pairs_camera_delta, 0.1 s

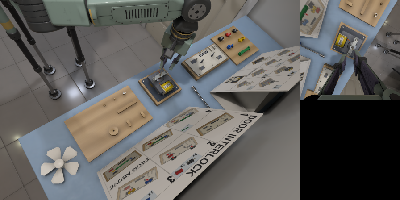R 66 -132 643, -16 42 90, -88 -47 7, 20. Camera 642, 16 -41 -90

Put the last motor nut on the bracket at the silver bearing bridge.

position x=-21 y=+7 z=-14 rotation rx=+1.3 ry=-3.6 rz=-8.6
